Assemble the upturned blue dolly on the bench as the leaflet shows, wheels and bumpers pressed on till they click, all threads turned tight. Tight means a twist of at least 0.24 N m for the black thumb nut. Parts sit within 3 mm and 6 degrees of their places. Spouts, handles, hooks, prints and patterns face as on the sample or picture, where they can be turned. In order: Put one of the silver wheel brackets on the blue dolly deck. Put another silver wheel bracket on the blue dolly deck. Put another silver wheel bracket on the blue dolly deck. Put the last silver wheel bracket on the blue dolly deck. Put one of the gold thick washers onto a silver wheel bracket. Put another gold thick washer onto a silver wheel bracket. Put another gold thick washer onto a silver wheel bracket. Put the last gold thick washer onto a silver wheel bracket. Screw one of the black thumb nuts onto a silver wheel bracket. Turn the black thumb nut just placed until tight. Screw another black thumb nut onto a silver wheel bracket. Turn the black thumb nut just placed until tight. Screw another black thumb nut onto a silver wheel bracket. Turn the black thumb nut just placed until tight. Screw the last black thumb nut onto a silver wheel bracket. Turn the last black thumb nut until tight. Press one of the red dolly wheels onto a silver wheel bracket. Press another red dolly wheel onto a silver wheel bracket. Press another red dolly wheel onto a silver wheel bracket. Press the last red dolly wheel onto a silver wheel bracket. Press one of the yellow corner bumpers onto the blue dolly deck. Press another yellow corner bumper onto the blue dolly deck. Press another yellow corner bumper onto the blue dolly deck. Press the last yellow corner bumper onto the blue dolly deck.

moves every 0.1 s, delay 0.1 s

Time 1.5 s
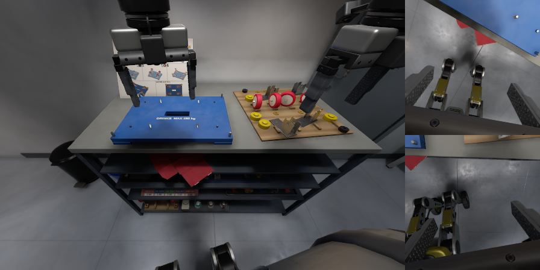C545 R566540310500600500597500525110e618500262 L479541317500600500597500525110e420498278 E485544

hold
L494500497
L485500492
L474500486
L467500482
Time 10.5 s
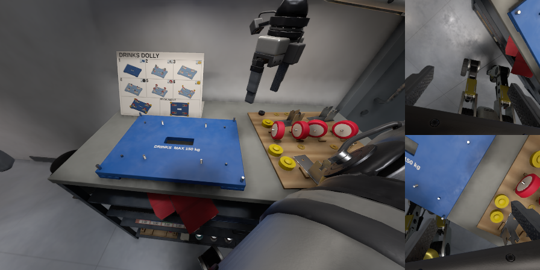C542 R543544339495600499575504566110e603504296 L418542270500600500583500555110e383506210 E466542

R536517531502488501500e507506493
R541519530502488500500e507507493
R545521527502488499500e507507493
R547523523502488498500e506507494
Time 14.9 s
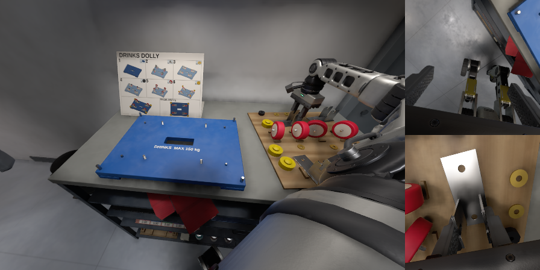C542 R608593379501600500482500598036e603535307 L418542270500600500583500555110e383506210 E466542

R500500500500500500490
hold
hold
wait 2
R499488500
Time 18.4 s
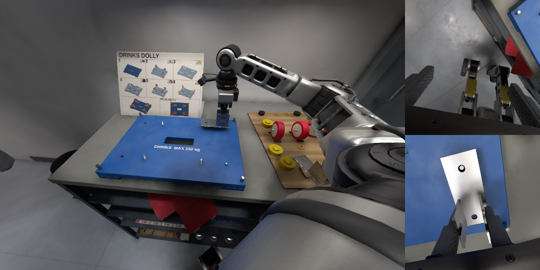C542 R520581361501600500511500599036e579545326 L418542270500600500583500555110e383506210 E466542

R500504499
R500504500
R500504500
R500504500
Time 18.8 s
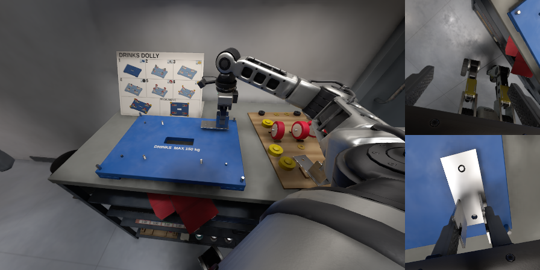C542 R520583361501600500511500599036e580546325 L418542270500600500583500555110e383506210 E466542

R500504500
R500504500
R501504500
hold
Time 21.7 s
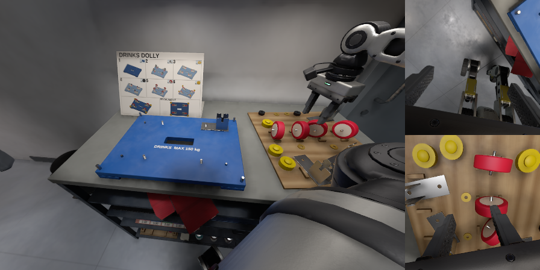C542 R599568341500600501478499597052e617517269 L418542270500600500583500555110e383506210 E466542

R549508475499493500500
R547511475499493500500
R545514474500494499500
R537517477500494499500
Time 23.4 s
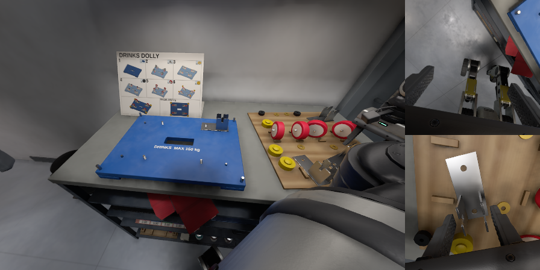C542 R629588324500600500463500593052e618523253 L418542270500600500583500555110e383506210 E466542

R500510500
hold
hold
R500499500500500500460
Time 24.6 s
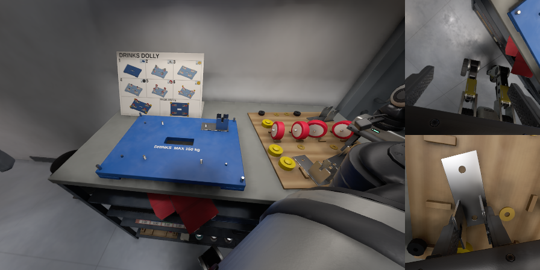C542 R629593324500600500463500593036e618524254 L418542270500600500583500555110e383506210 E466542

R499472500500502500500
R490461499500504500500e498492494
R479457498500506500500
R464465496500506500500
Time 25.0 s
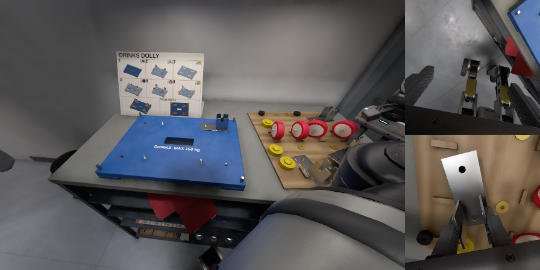C542 R627583324500600500466500594036e617521253 L418542270500600500583500555110e383506210 E466542

R452476495500506500500
R445484495500506500500
R443488495500506501500
R443492494499506501500
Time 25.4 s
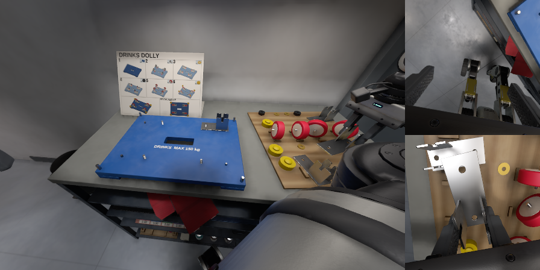C542 R609571322501600501475500597036e616517250 L418542270500600500583500555110e383506210 E466542

R443494494499506501500
R442496495500506501500e502500519
R442497495500507501500e502501526
R442498495500507501500e501501533
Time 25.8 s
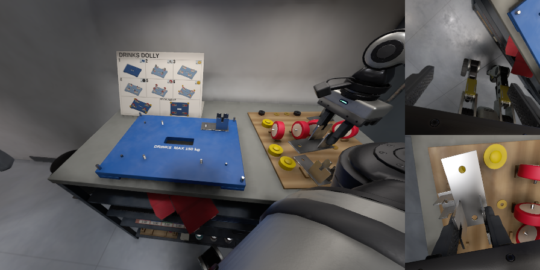C542 R581569320501600500485500599036e617515258 L418542270500600500583500555110e383506210 E466542

R442499495500506501500
R442500495500506501500
R442501495500506501500
R442503495500506501500
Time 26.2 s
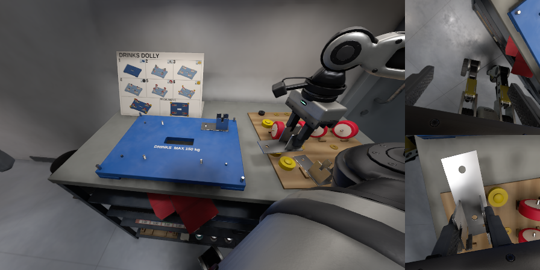C542 R560568318501600500493500600036e616516272 L418542270500600500583500555110e383506210 E466542

R442504495500506501500
R445505495500506501500
R448507495499506501500
R450510495499506501500e447544557
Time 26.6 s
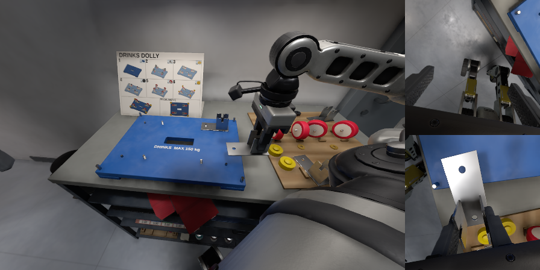C542 R534570315501600501503499600036e600535310 L418542270500600500583500555110e383506210 E466542

R451514496500506500500e446530545
R462517497501504500500e460515528
R478519497500503501500e482508511
R492513498
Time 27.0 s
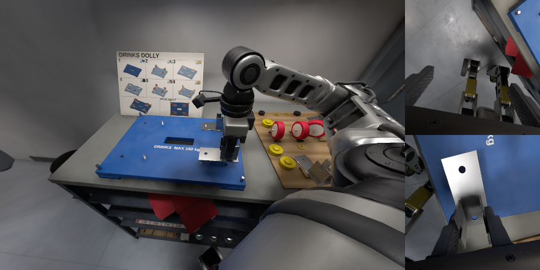C542 R516577314501600501510499600036e583544323 L418542270500600500583500555110e383506210 E466542

R499505499
hold
R500499500
hold
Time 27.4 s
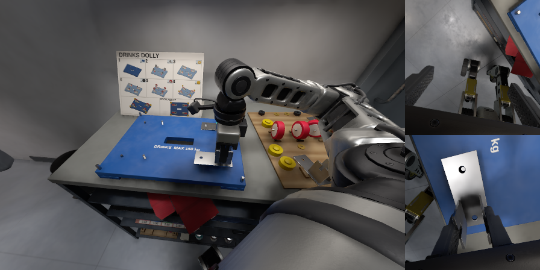C542 R515579314500600500511500599036e583544323 L418542270500600500583500555110e383506210 E466542

R500501500
R500503501
R500504501
R500504501
R500504500
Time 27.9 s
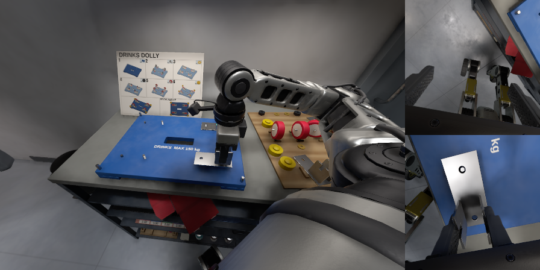C542 R515581314500600500511500599036e584545323 L418542270500600500583500555110e383506210 E466542

R500504499
R500504499
R500504500
R500504500
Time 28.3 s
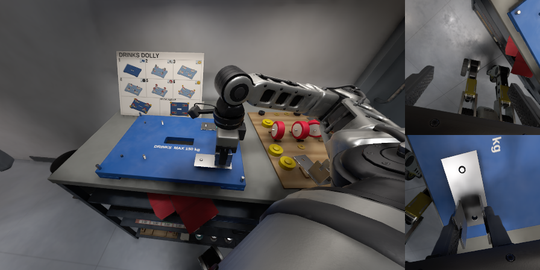C542 R515583314500600500511500599036e584545323 L418542270500600500583500555110e383506210 E466542

R500504500
R500504500
R500504500
hold
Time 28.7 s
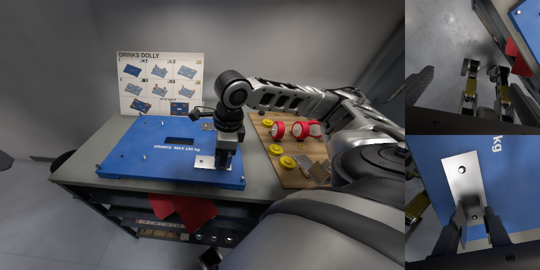C542 R515585314500600500511500599036e585546322 L418542270500600500583500555110e383506210 E466542

hold
R500501500500500500516
hold
hold
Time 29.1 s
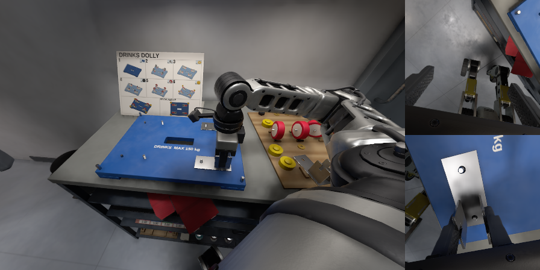C542 R515586314500600500511500599048e585546322 L418542270500600500583500555110e383506210 E466542

hold
hold
R500491500
R500478500
R506469499499504500500
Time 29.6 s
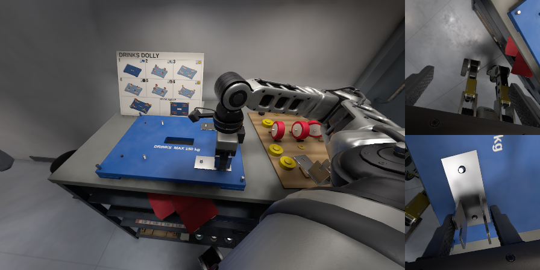C542 R515583314500600500511500599052e584545323 L418542270500600500583500555110e383506210 E466542

R515467498498510499500
R526472497497515499500
R535480496497518499500
R541487496496518498500
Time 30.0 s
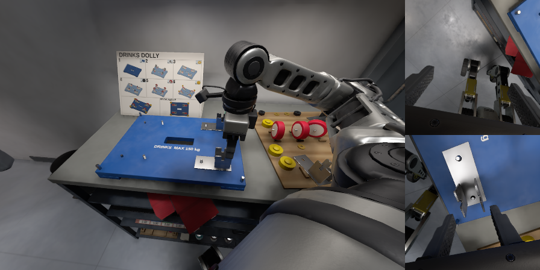C542 R521572313501600498523502597052e589540321 L418542270500600500583500555110e383506210 E466542

R543491496496518498500
R543493495496518498500
R543495495497518498500
R543497496497519497500
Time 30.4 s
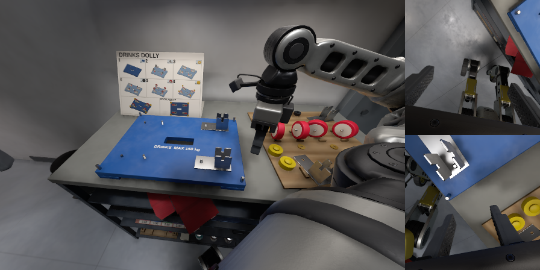C542 R539567311501600492549506587052e607529302 L418542270500600500583500555110e383506210 E466542

R543498496497519497500e520480444
R543499496496518497500
R544500496496518496500
R544502495497518495500
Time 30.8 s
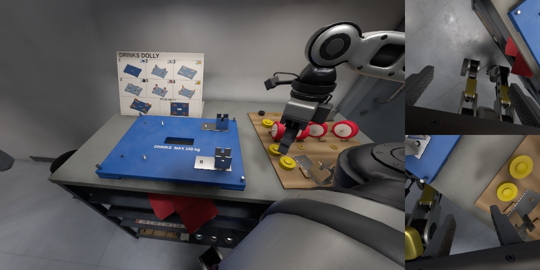C542 R559566309502599486573509568052e616518272 L418542270500600500583500555110e383506210 E466542

R543503495497518496500
R543504496497518496500
R543506496497518495500e498495472
R541511496497518494500
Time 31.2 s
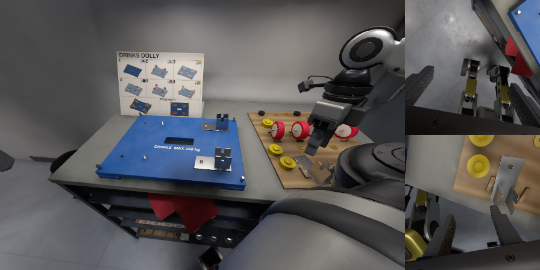C542 R578568307503598480589506545052e616514257 L418542270500600500583500555110e383506210 E466542

R538516496497518495500
R528520497498516495500
R514523498498512496500
R504518500499507497500
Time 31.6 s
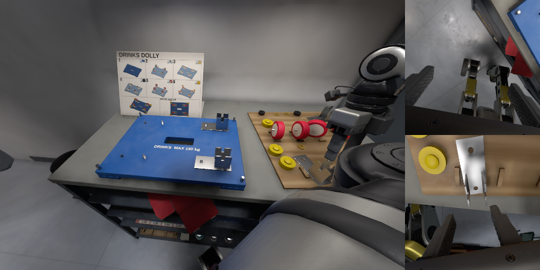C542 R591574306504597476597502524052e615513252 L418542270500600500583500555110e383506210 E466542

hold
R499501500
R499499500500500500500
R500500500
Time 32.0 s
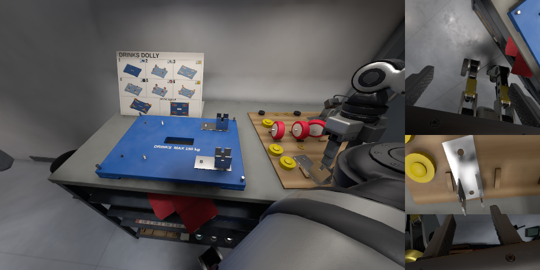C542 R592578305505597475598500518052e615512253 L418542270500600500583500555110e383506210 E466542

R500507501
R500515501
R500521501
R500524500e502505506
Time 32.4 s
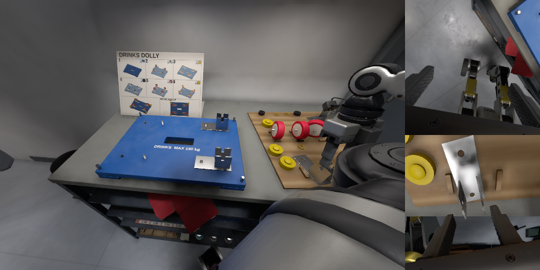C542 R592581306505597474598500517052e616513254 L418542270500600500583500555110e383506210 E466542

R500523500e503507504
R500519500
R500512500
R500505500
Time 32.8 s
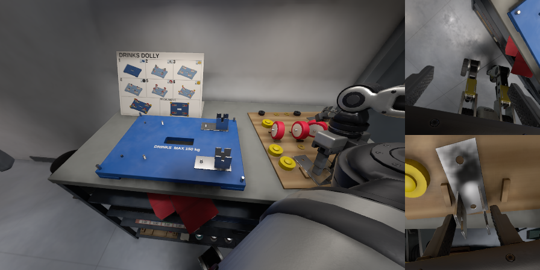C542 R592592306505597474598500518052e616515257 L418542270500600500583500555110e383506210 E466542

hold
R500500500500500500460
R500500500500500500460
R500500500500500500490
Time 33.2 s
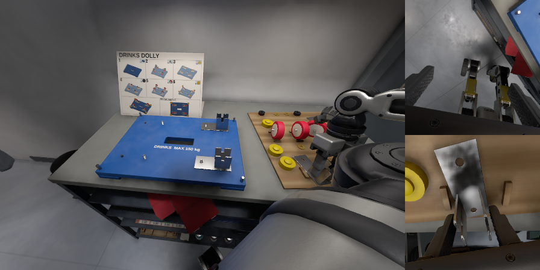C542 R592592306505597474598500518035e616515257 L418542270500600500583500555110e383506210 E466542

R500500500500500500490
R500500500500500500490
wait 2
R498487501501502500500
R494475503501505499500
R480468508502510499500
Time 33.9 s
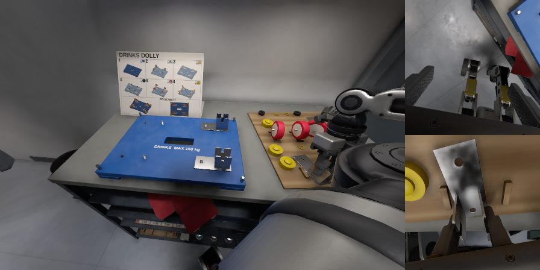C542 R591589306504597475599500515036e616514256 L418542270500600500583500555110e383506209 E466542

R466469514503514499500
R456474518503516499500
R452480520503517499500e500508539
R450485521503517500500e498512544
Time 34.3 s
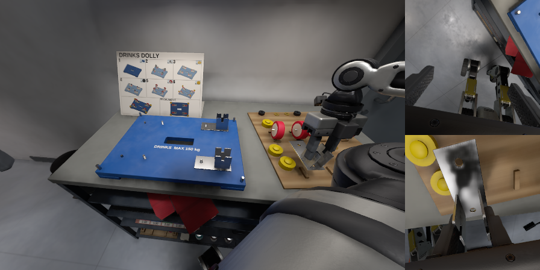C542 R577577312501598478600497495036e616515268 L418542270500600500583500555110e383506210 E466542

R449487521502518500500e495514548
R449490521502518500500e490518552
R448491521502518500500
R448493522503518500500
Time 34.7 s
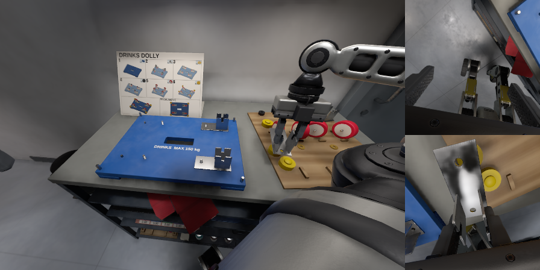C542 R558572320498598481596497473036e614520284 L418542270500600500583500555110e383506210 E466542

R448494521502518500500
R448494521502517501500
R448495521502517501500
R448496521502518501500
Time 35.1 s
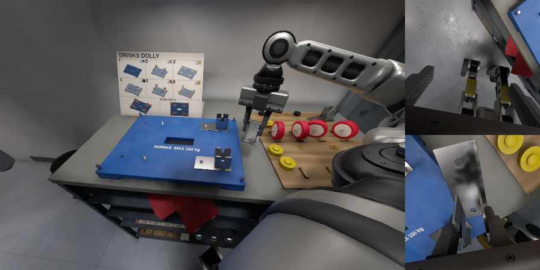C542 R533570331492599485585499447036e598536312 L418542270500600500583500555110e383506210 E466542

R448496522501518501500
R448497521501517501500
R448498521501517501500e456504526
R447499521501518501500e457496522
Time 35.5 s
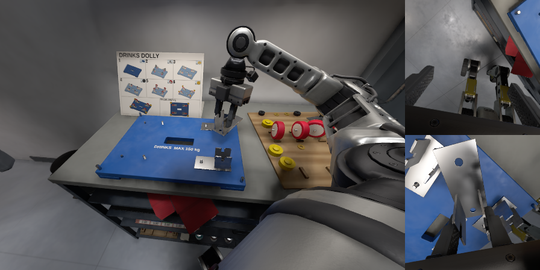C542 R514568339489599489570500429036e583543324 L418542270500600500583500555110e383506209 E466542

R448499522501518501500e459493518
R448500522501517502500e457494515
R448500522501517502500e455494512
R448501521501517502500
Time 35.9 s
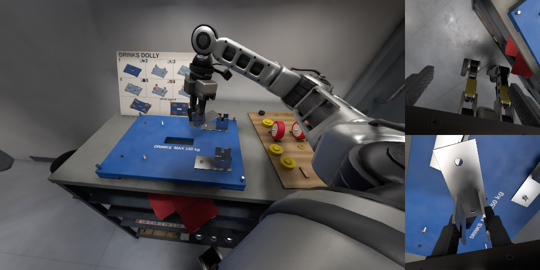C542 R488568349484599493547501412036e559540334 L418542270500600500583500555110e383506210 E466542

R448502522500518503500
R448503522500518503500
R448504522500517503500
R449506522500517503500
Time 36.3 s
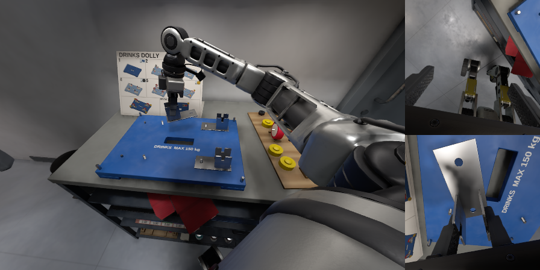C542 R466569358480598497523501403036e538539335 L418542270500600500583500555110e383506210 E466542

R449508522500517503500
R452510522500517503500
R457513519500515503500
R471516514500511503500
